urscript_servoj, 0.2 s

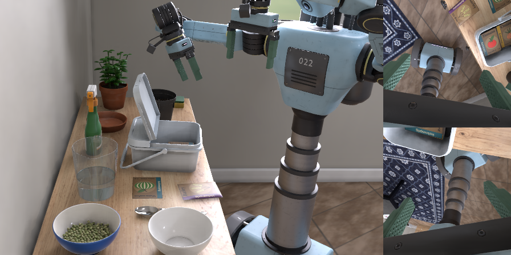R joints 75 78 -56 119 -58 97 -108, 311 -297 247, -16 43 -89, -46 -83 -32, 110. L joints 128 4 -100 70 128 -97 66, 421 -24 386, 0 0 -100, 0 -100 0, 110. Torso joints 245. Camera 1393 537 678, -73 -55 -41, -62 78 6
servoj([1.3111, 1.3611, -0.9828, 2.0732, -1.0059, 1.6919, -1.8763]) # right
rq_move(0) # right
servoj([2.2352, 0.0713, -1.7380, 1.2266, 2.2309, -1.6964, 1.1433]) # left
rq_move(0) # left
set_torso([0.245])

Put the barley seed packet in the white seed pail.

servoj([1.4943, 1.2842, -1.1489, 2.1263, -1.0060, 1.6842, -1.7807]) # right
servoj([2.2397, 0.0697, -1.7392, 1.2218, 2.2353, -1.6989, 1.1405]) # left
set_torso([0.242])
